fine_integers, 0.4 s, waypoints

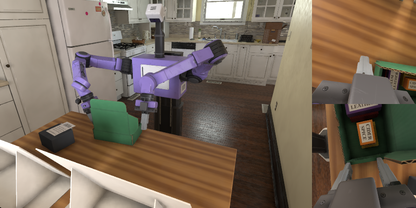R 502 -162 69, -5 37 -93, 99 14 0, 64. L 538 137 115, 42 6 -91, 15 -99 0, 0. Base. Camera 1225 523 582, -83 -39 -41, -42 91 -1
50156,-16191,6918,-18520,-21394,-3642,6358,53835,13729,11546,-30297,-2253,-6747,0,0,0,0

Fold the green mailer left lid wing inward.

50163,-16194,5905,-18558,-21382,-3653,6357,53798,13642,11526,-30327,-2169,-6763,1,3,0,-3
